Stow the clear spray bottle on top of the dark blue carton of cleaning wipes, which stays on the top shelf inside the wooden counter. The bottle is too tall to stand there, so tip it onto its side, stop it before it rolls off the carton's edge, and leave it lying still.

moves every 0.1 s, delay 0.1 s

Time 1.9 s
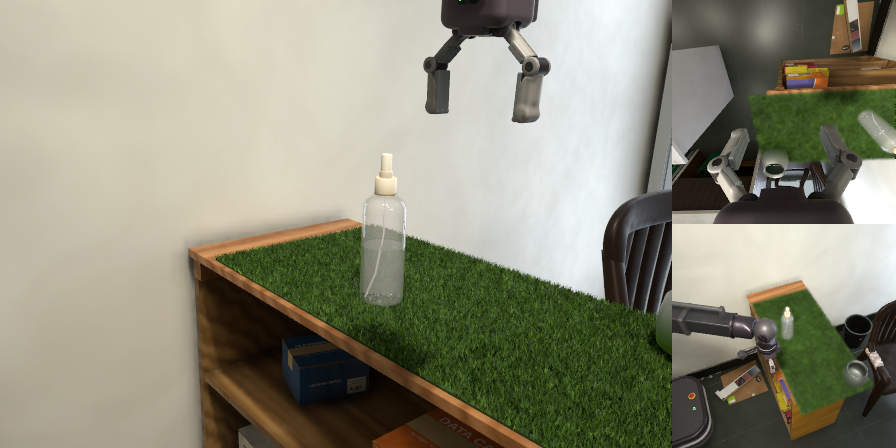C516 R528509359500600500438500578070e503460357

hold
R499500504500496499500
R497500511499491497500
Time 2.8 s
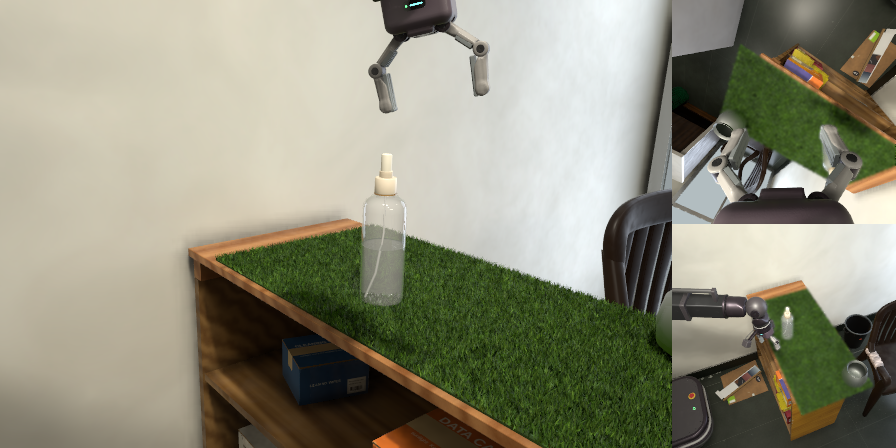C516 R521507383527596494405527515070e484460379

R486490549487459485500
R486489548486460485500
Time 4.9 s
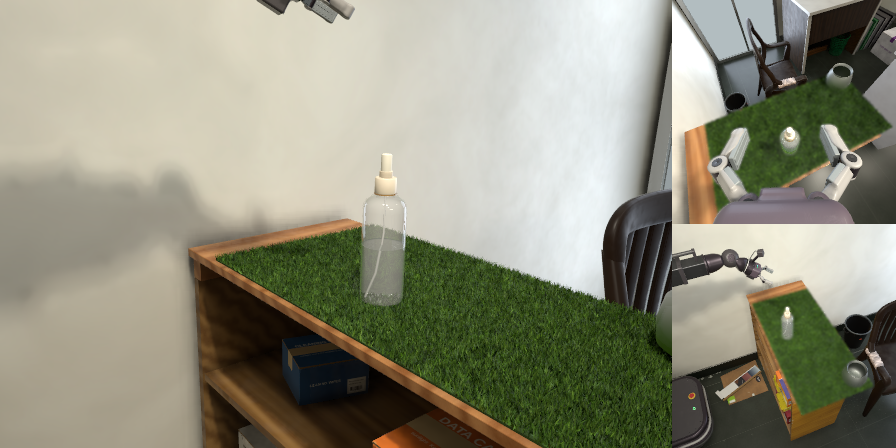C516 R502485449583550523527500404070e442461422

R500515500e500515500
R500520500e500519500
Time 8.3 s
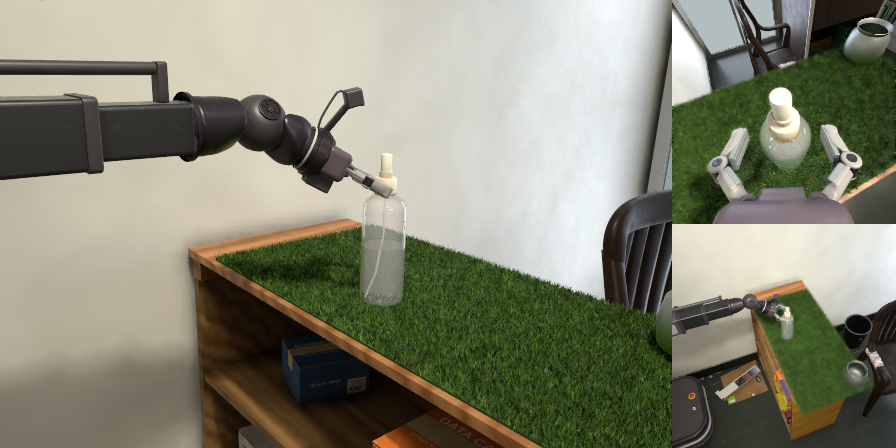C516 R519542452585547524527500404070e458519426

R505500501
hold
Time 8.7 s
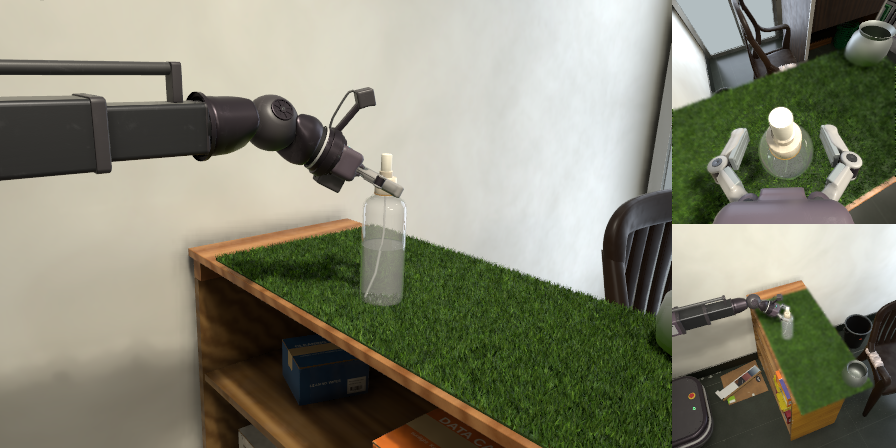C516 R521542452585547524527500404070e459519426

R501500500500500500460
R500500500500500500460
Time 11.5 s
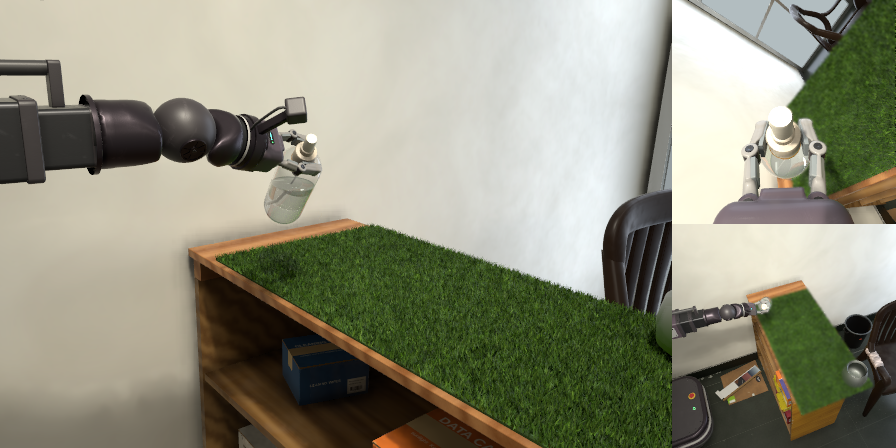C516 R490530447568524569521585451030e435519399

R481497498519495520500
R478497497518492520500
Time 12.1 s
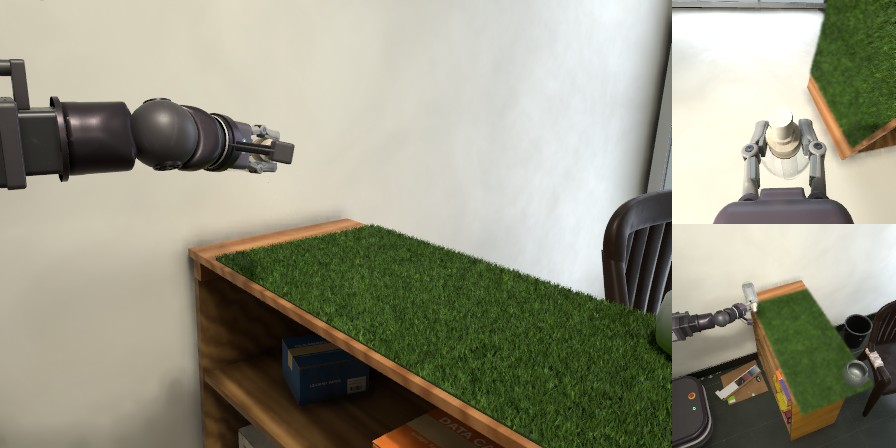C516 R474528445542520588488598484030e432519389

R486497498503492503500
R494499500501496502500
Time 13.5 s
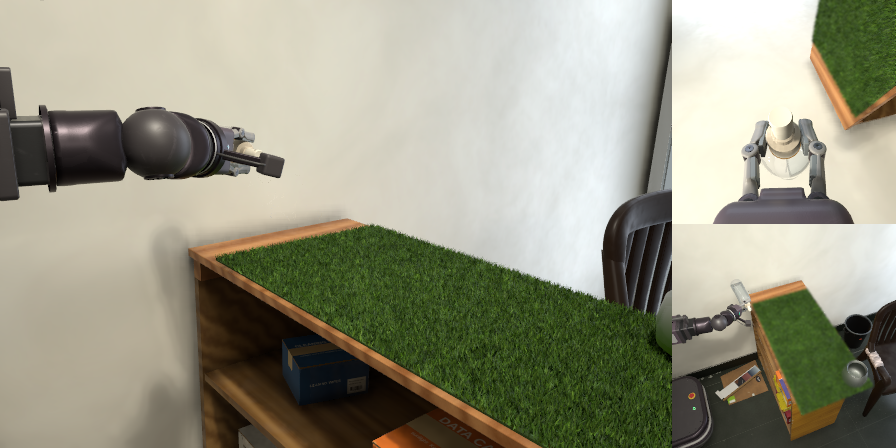C516 R469531445532518593485598486030e432523388

R500519500e500520500
R500522500e500521500
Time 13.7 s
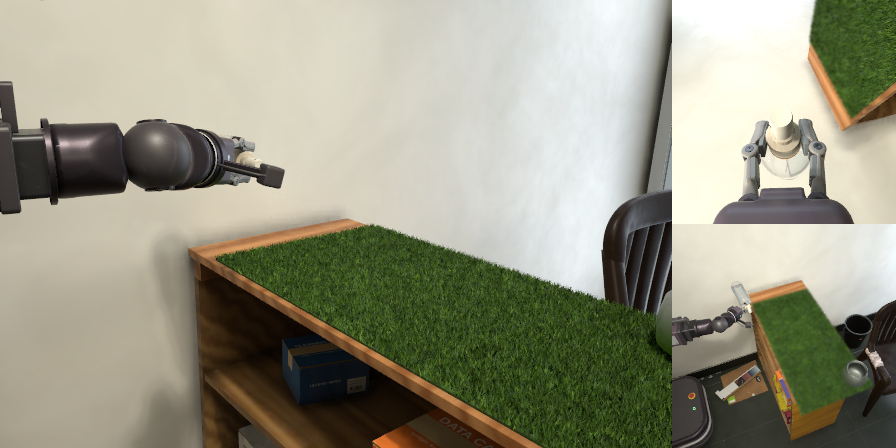C516 R469535445532518593485598486030e432527388

R500526500e500522500
R500529500e500522500
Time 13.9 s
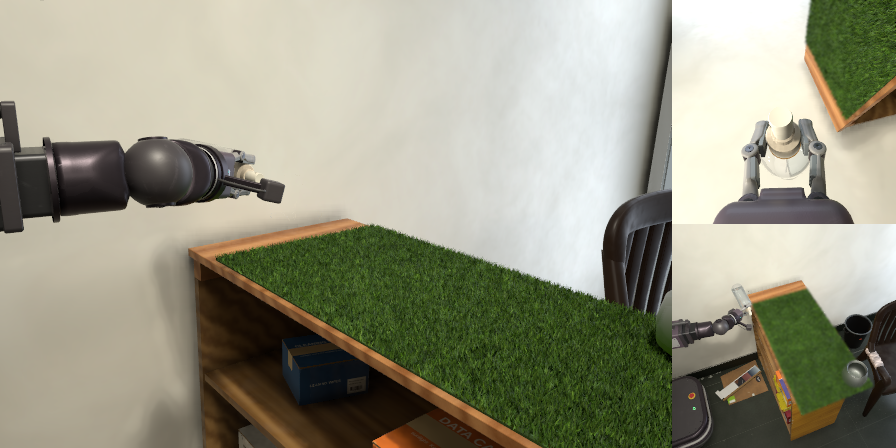C516 R469540445532518593485598486030e432532388

R499527500e500522500
R499526499e500522500
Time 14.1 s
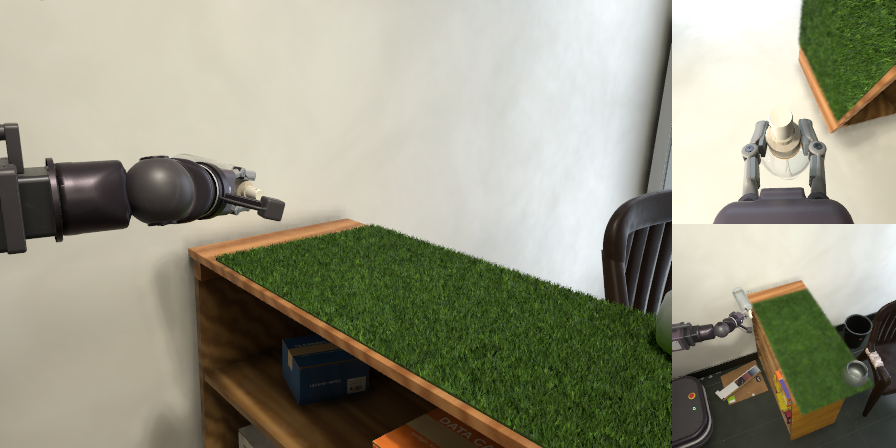C516 R469546445532520593484598484030e432537388

R500524499e500522499
R500525500e501522500
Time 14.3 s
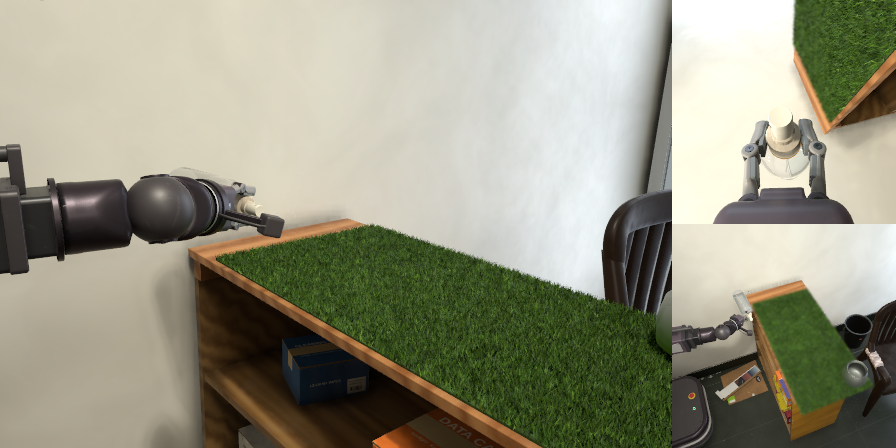C516 R469551444532520592484597484030e431542388

R500525500e500522500
R500524500e500522500
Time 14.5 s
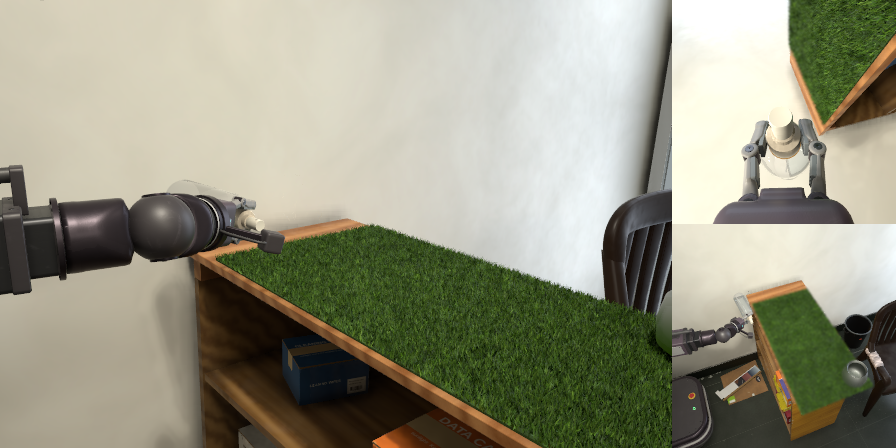C516 R469556445532520593484597484030e431547388

R500524500e500522500
R500525500e500522500
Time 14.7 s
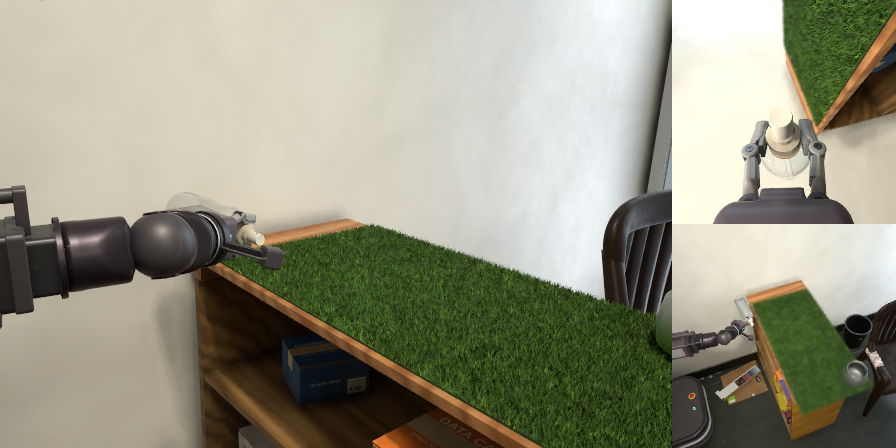C516 R469561445532520593484598484030e432552388

R500525500e500522500
R500525500e500522500
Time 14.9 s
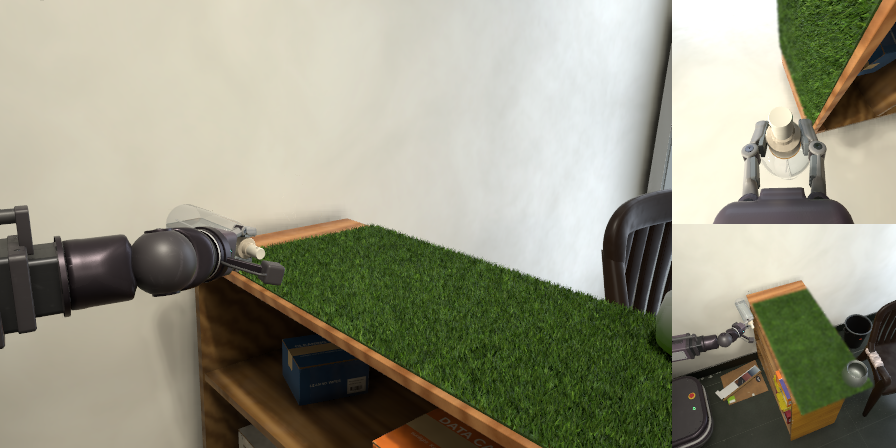C516 R469566445532520593484598484030e432557388

R500525500e500522500
R500524500e500522500
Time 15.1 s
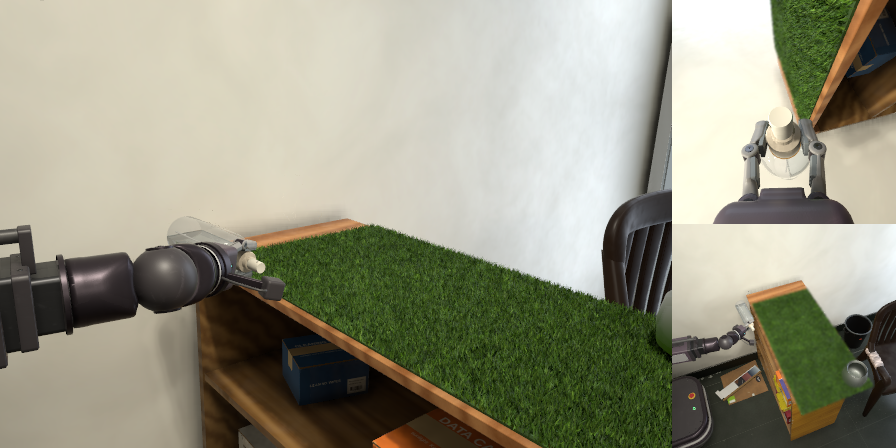C516 R469571445532520593484598484030e432562388

R500524500e500522500
R500525500e500522500
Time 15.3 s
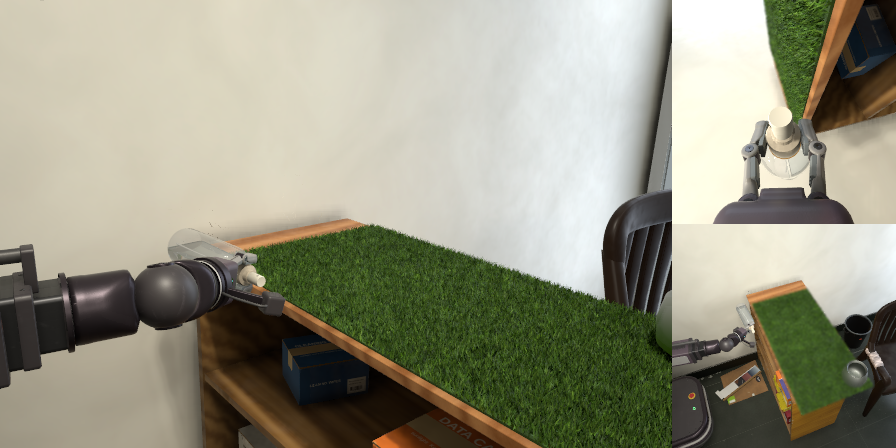C516 R469575445532520593485598484030e432567388

R500525500e500522500
R500525500e500522500
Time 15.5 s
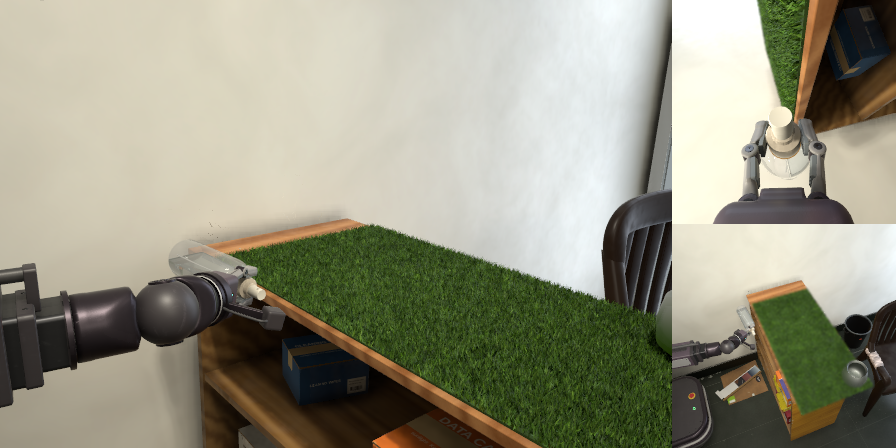C516 R469581445532520593484598484030e432572388

R500524500e500522500
R500524500e500522500
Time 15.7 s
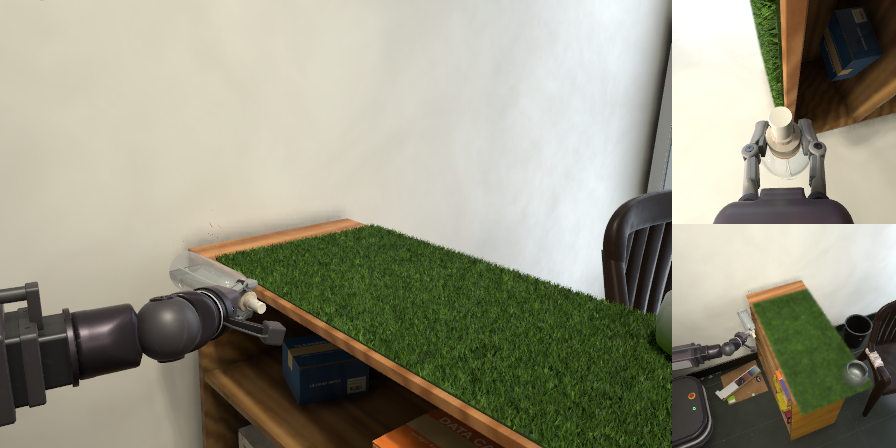C516 R469586445532520593484598484030e432577388

R500525499e500522500
R500524499e500522500
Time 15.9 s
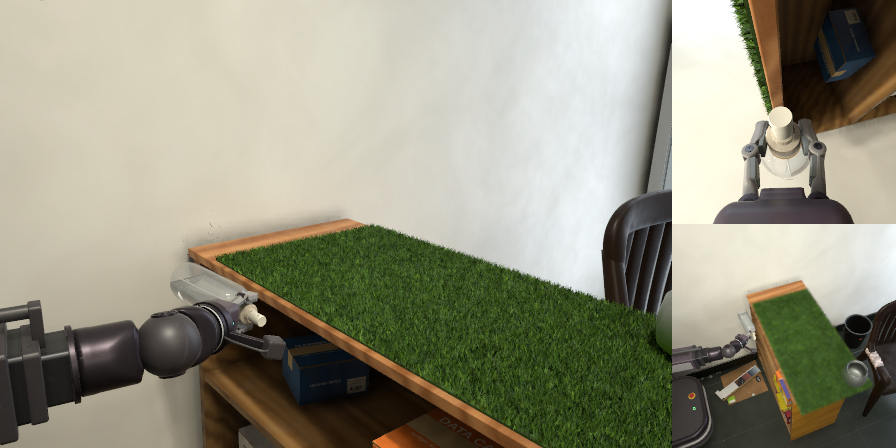C516 R469590445532520593485598484030e432582388

R500524500e500522500
R500525500e500522500
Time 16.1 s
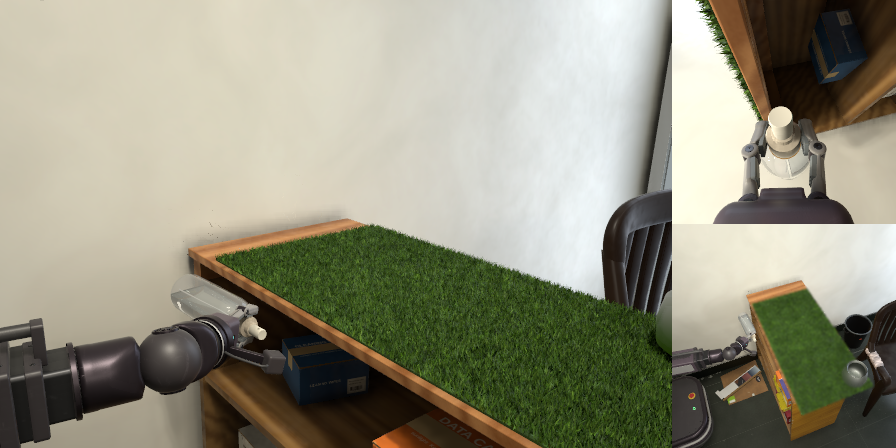C516 R469595444532520593485598485030e432587388

R500525500e500522500
R500524500e500522500
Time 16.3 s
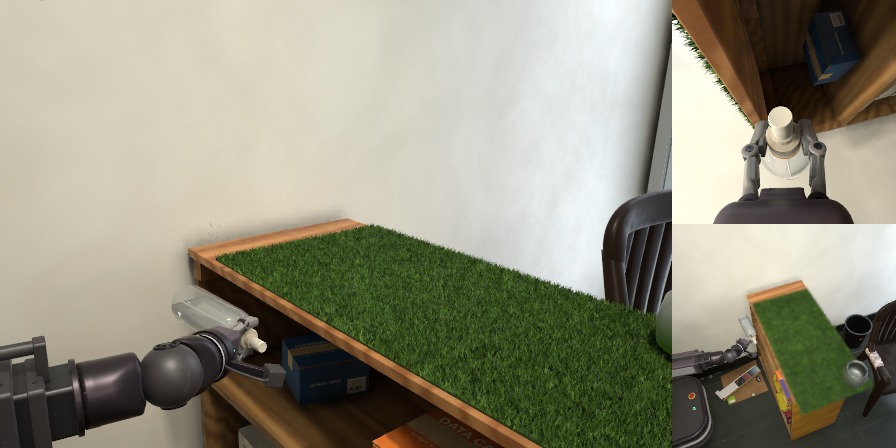C516 R469601445532520593484598484030e432592388

R500525500e500522500
R500525500e500522500
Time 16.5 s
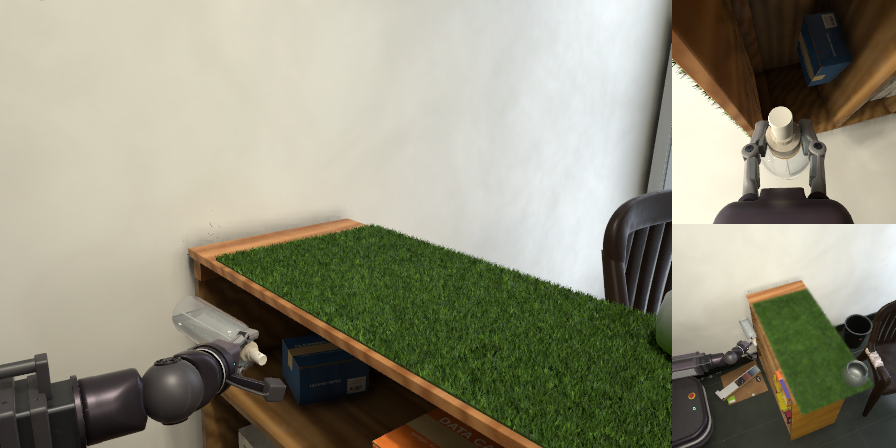C516 R469605445532520593485598485030e432597388

R500524500e500522500
R500521500e500522500
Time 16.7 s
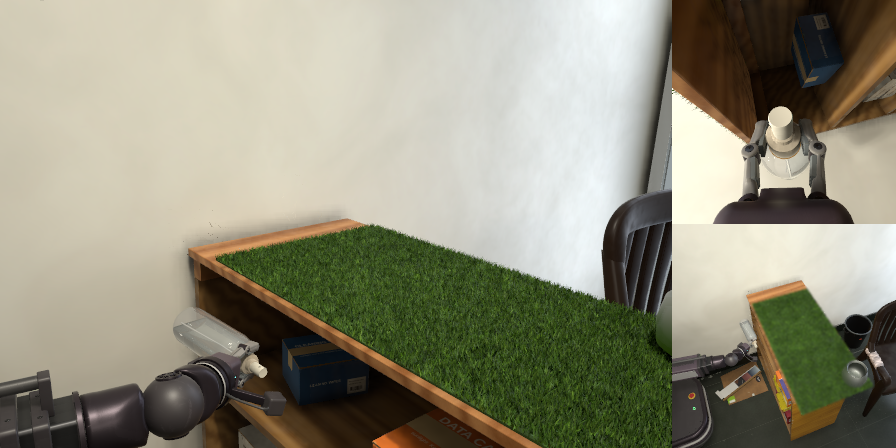C516 R469611445532520593484598484030e432602388

R500517500e500521499
R500512500e500515499
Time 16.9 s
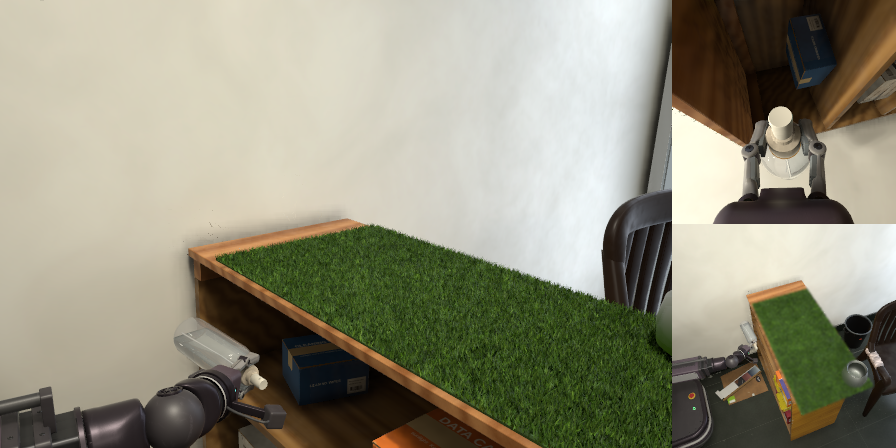C516 R469615445532519593485598485030e432607388

R500508500e500509500
R500504500e500504500
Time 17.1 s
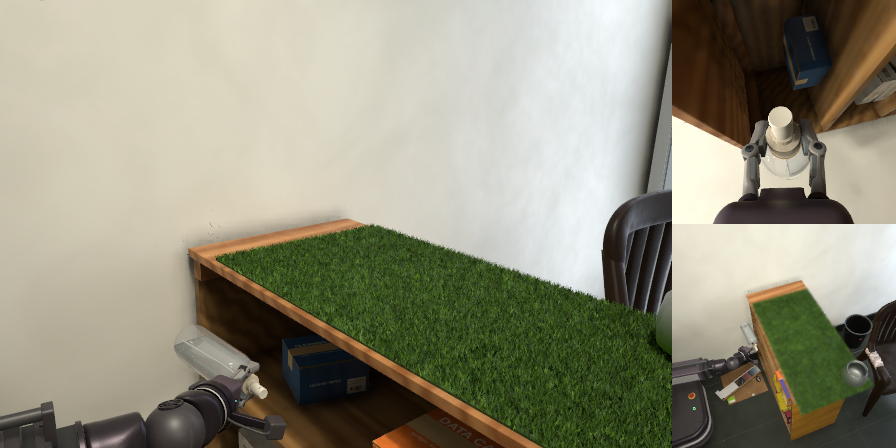C516 R469617445532518593485598486030e432609388

hold
hold
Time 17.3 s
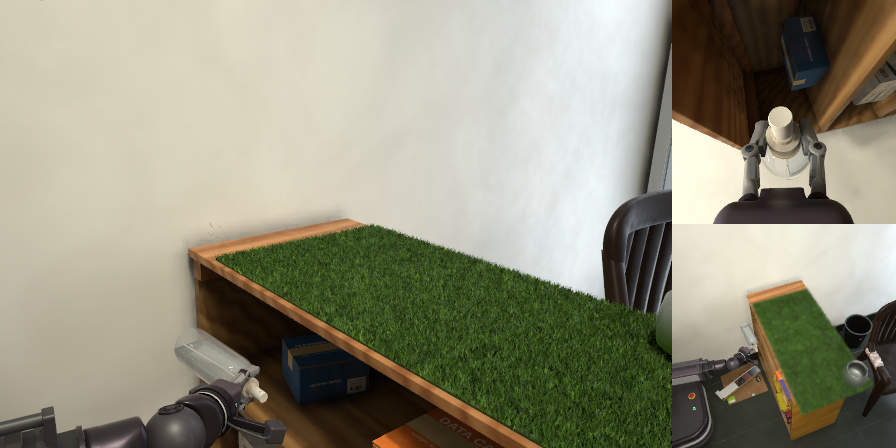C516 R469618445532518593485598486030e432609388

R504499505500502501500
R510500512500506501500
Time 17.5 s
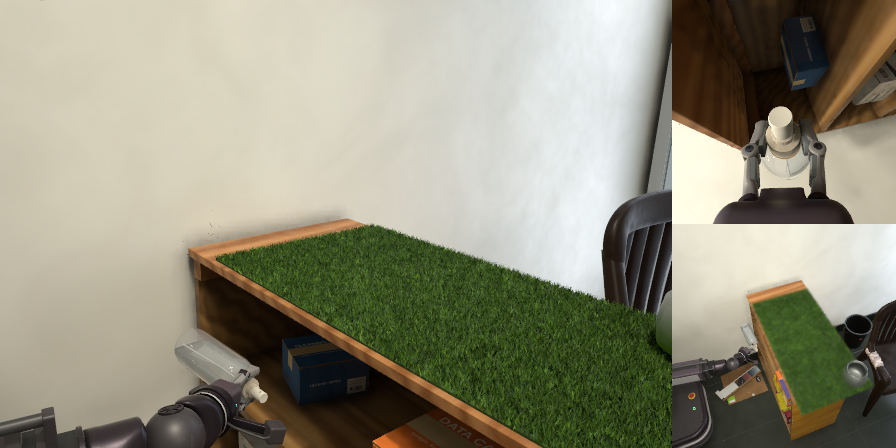C516 R469618445533518593485598486030e432609388

R519502523500510502500
R525503530499514502500
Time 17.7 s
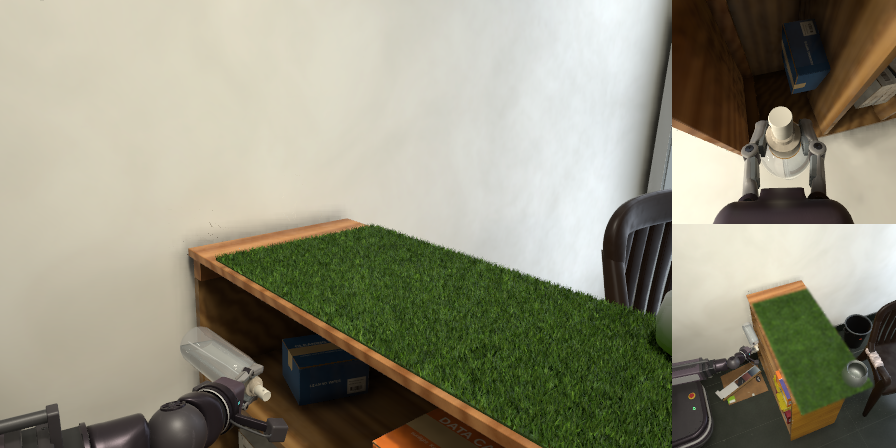C516 R472619448538519591484598487030e433609393

R528503534499516503500
R528503534499516503500
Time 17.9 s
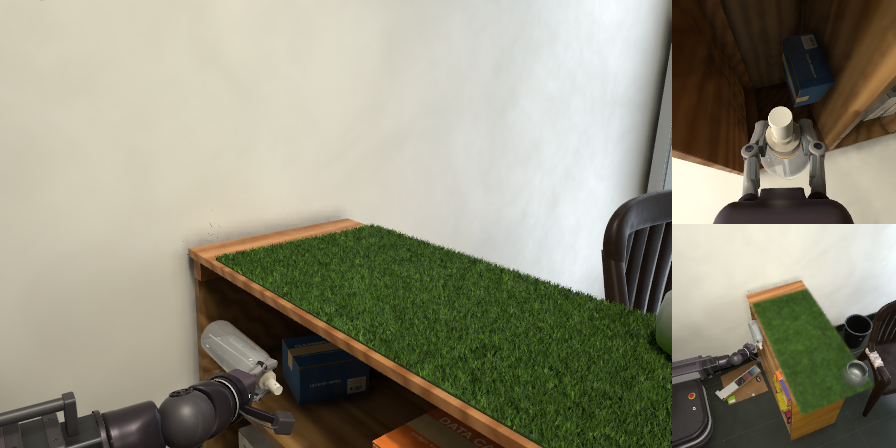C516 R478619455547521586481597487030e435609402

R525502530499513502500
R521501526500511502500
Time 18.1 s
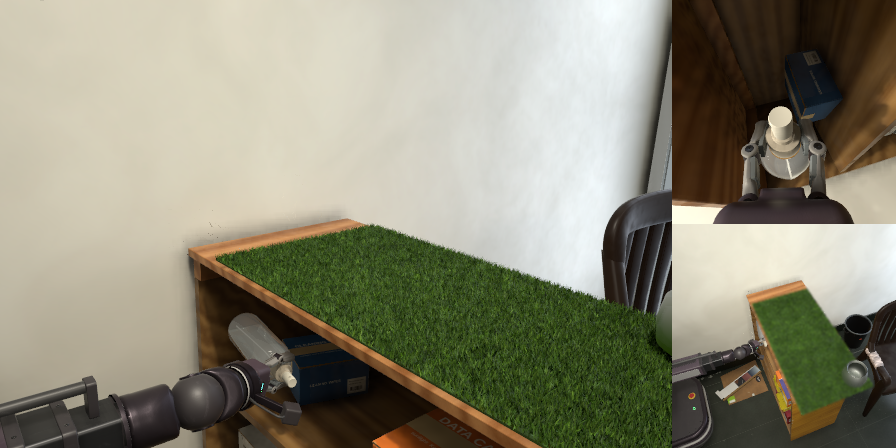C516 R484620463557522579478597489030e437609411

R518501522500510502500
R516501520500509502500
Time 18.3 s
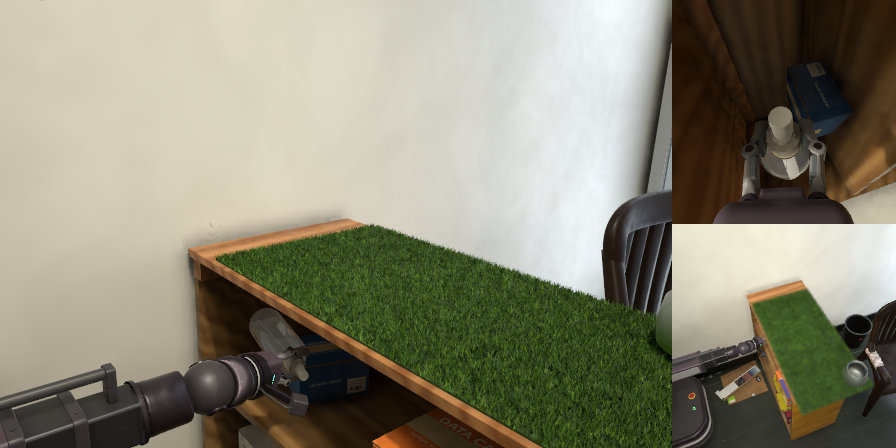C516 R489621468562523575476597490030e439609418

R515501518500508502500
R514501517500508502500
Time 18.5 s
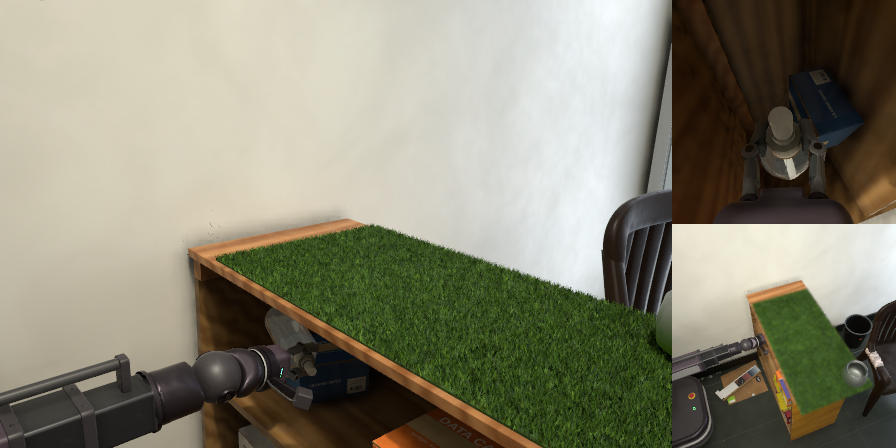C516 R492621472567524570475596491030e441609423

R514500517501508502500
R513500517501508502500
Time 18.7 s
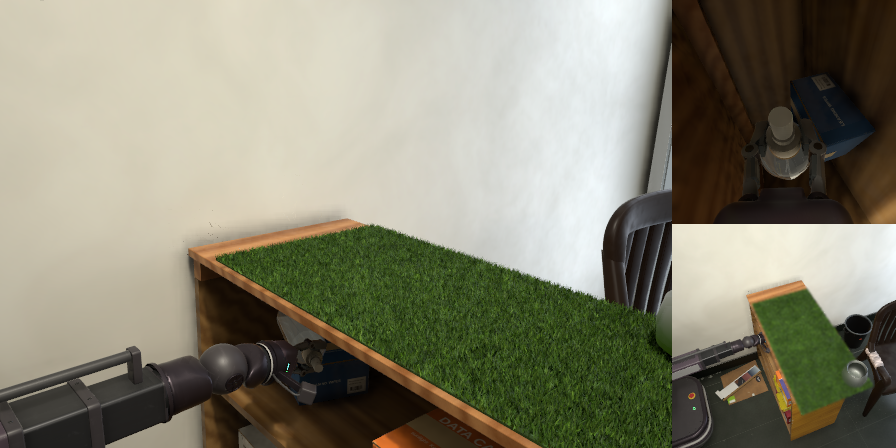C516 R495622476571525566473596492030e442609429

R512502516500507502500
R510504512500505504500
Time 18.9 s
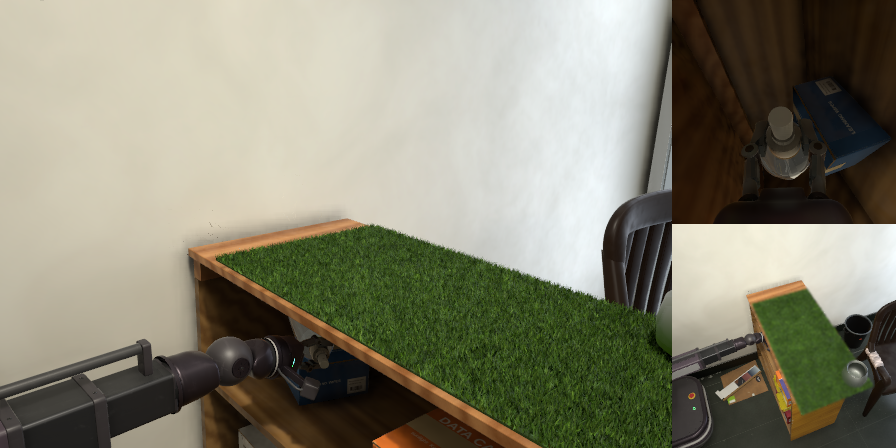C516 R498622479574526562472596494030e444609434

R507506509500502505500
R504506506500501506500
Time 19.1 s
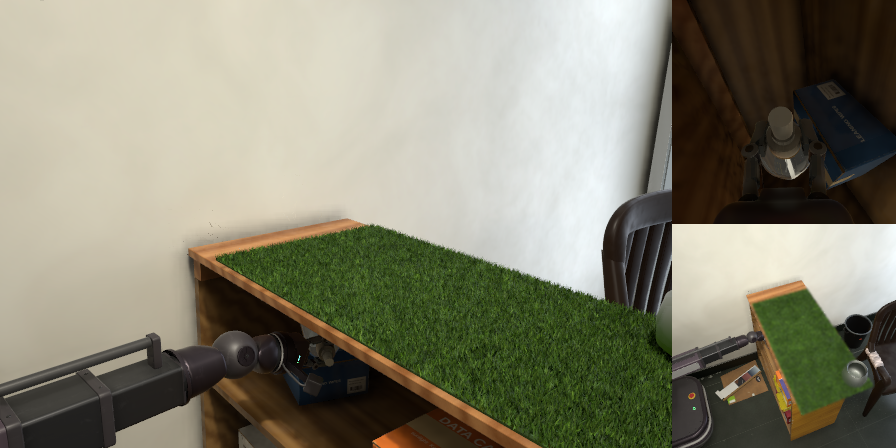C516 R500623482575528559469595494030e445609437

R503507504500500506500
R502505503500500505500
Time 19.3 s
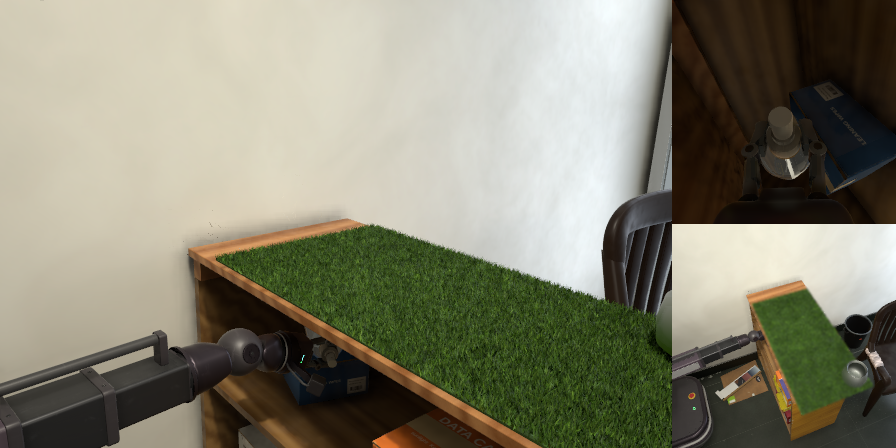C516 R501625483574532559465593494030e447609438

R501504502
R500502501500500501500
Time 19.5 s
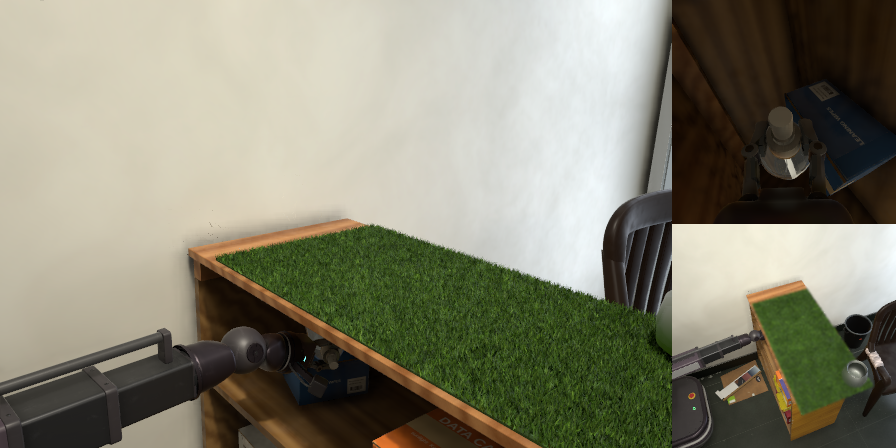C516 R501626484573534559462592494030e447609438

hold
hold
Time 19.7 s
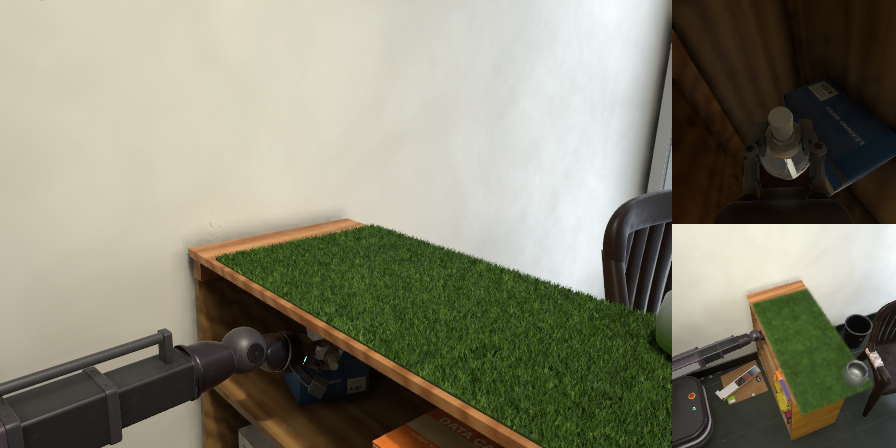C516 R501626484573534559462592494030e447609438

R501502500499500500526
hold
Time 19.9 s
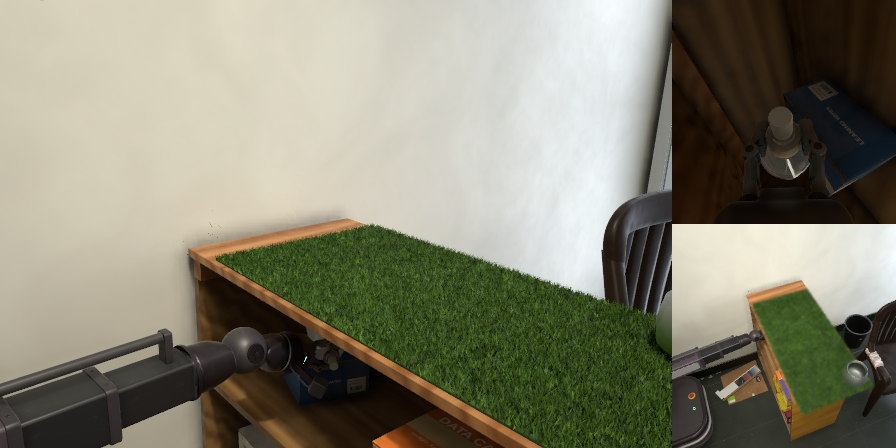C516 R501626484573534559462592494030e447609438

hold
hold
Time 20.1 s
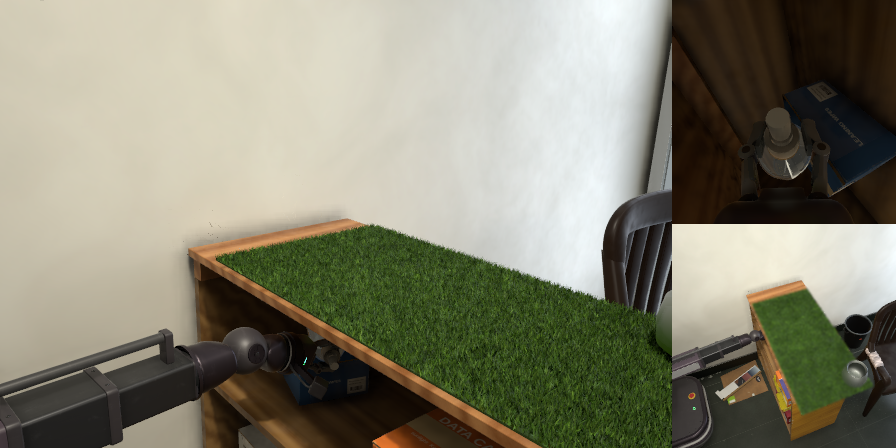C516 R502626484573535559462592493045e448609438

hold
hold
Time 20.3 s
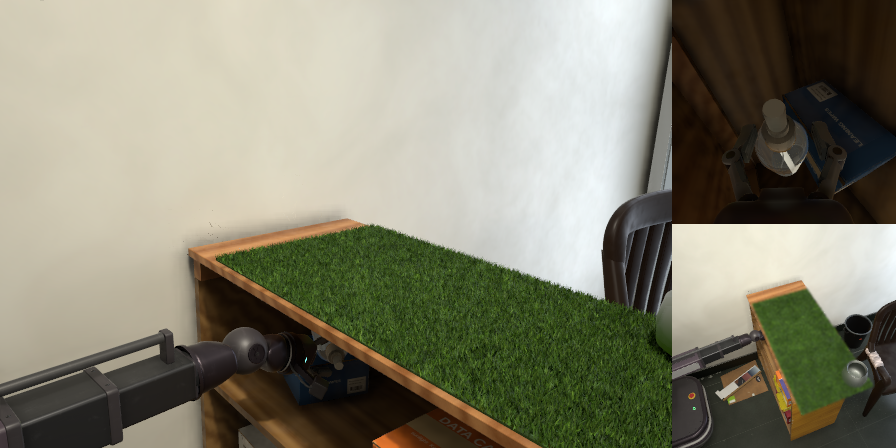C516 R502626484573535559462592493056e448609438

hold
hold
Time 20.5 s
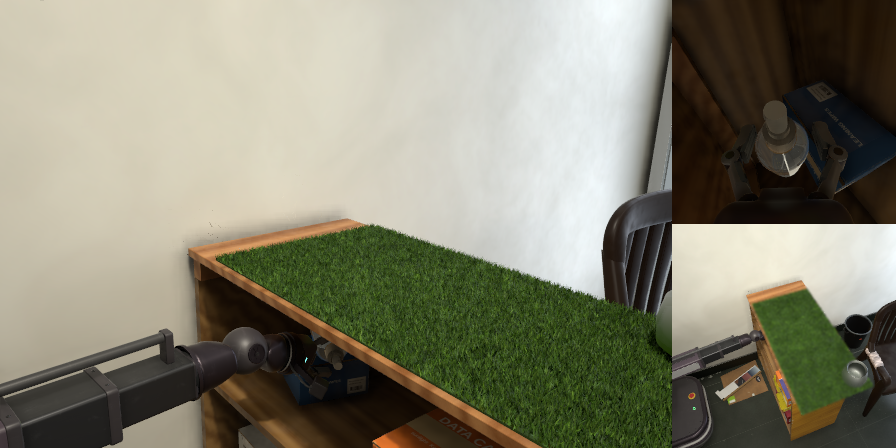C516 R502626484573535559462592493056e448609438

R496498498501500499500
R491496494501500498500
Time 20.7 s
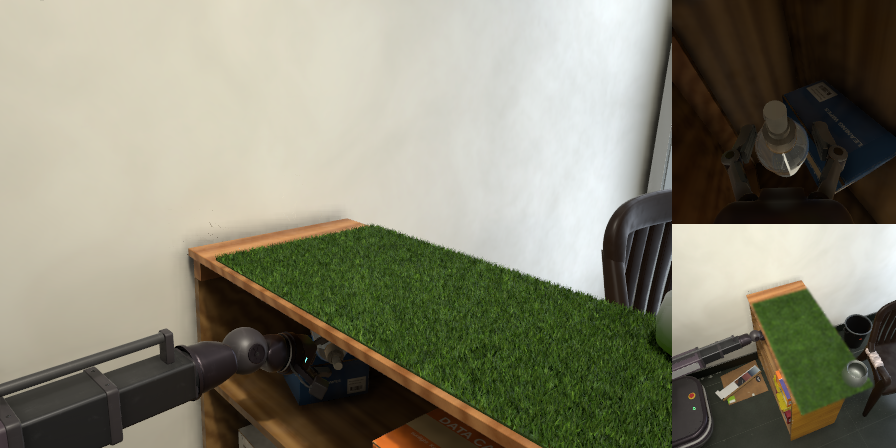C516 R502626484573535559462592493056e447609438

R485493488502500497500
R480491483504500496500
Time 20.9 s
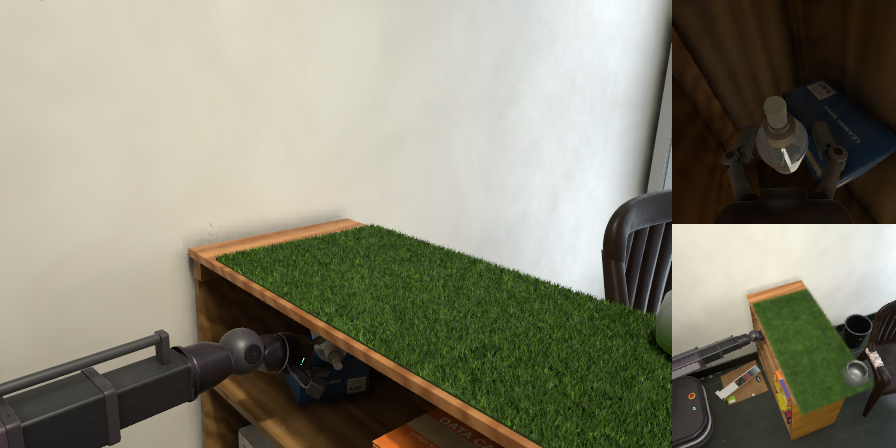C516 R499625482574533559463593494056e444609435

R473492478503500497500
R467495474502500498500
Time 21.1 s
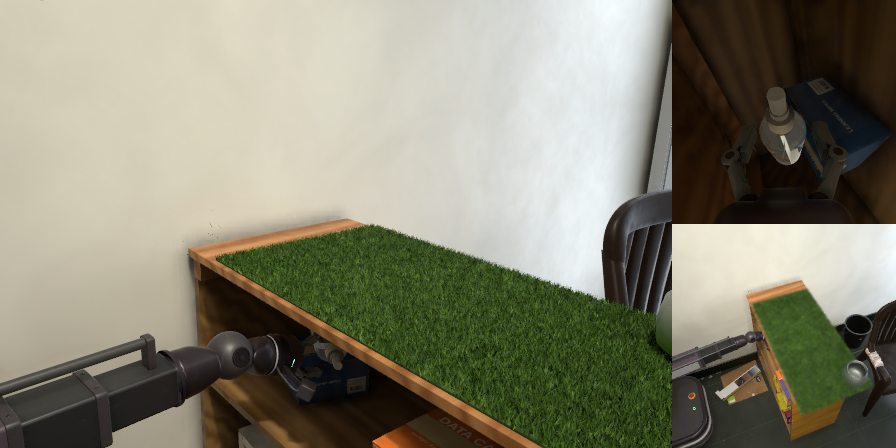C516 R494623478575529560466594497056e438609430

R463497470
R460499468
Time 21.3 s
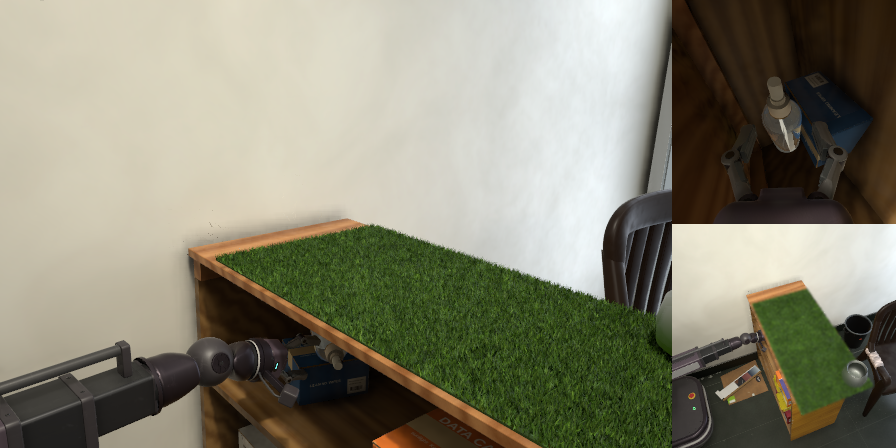C516 R487623472575527560467594498056e430609424

R460499468
R463499470
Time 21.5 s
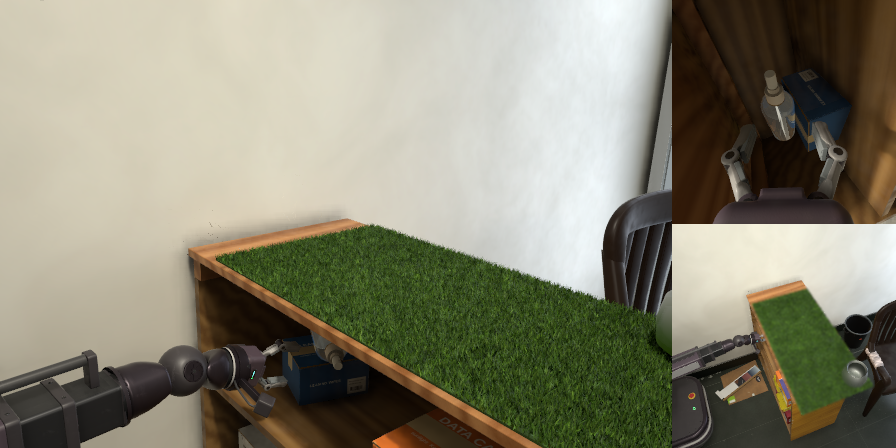C516 R478623465575527560467595498056e421609416

R471500476
R481501484
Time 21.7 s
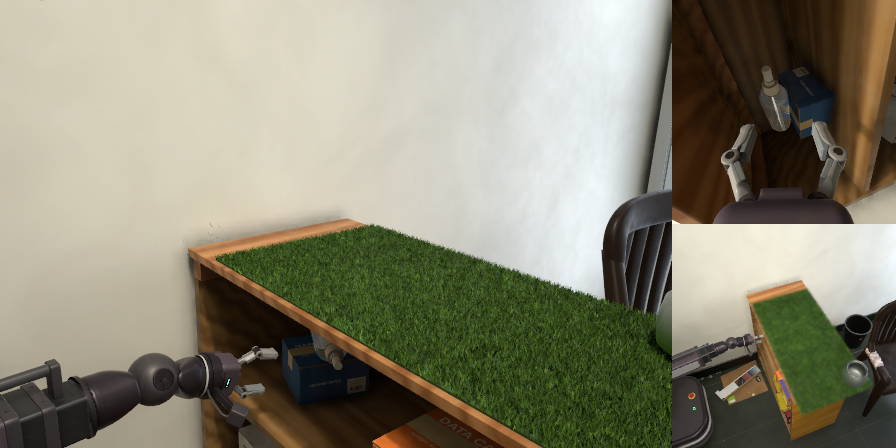C516 R470622458575527560467594498056e415609411

R491501493
hold
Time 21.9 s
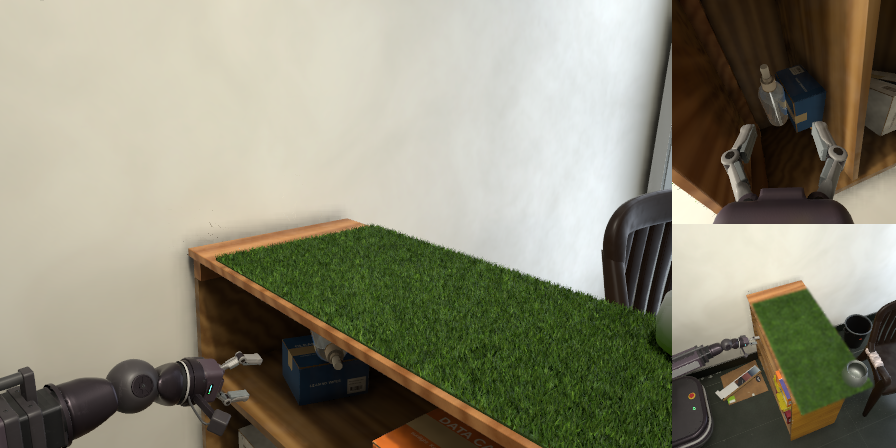C516 R467622456575527560467594498056e412609409

hold
hold
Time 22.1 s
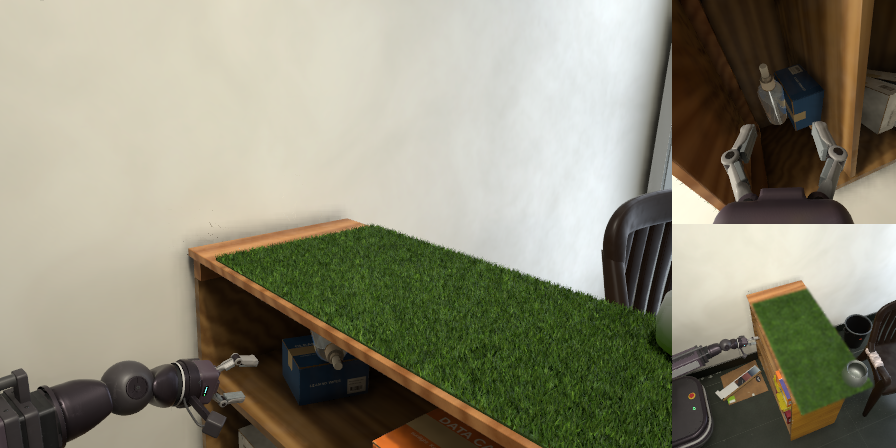C516 R467622456575527560467594498056e412609409

R500500500
hold
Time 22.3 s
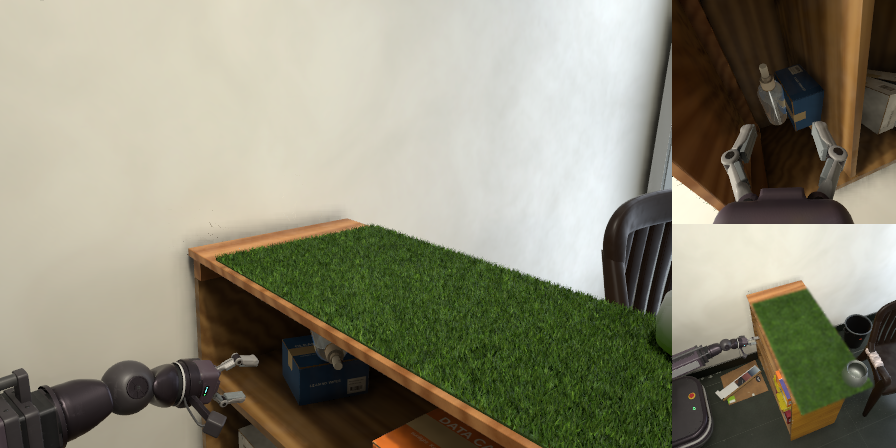C516 R467622456575527560467594498056e412609409

hold
hold
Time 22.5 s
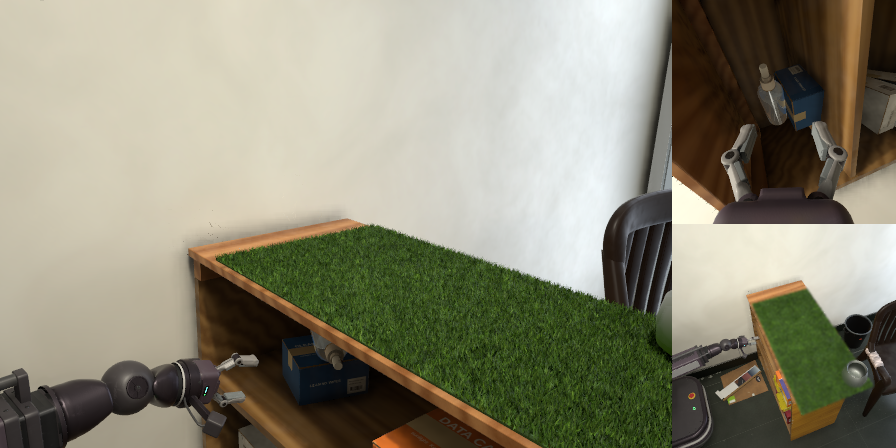C516 R467622456575527560467594498056e412609409

hold
hold
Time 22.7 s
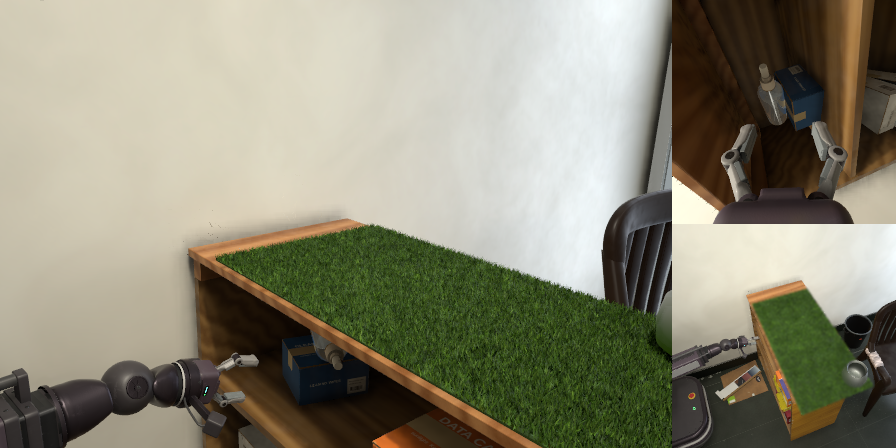C516 R467622456575527560467594498056e412609409

done
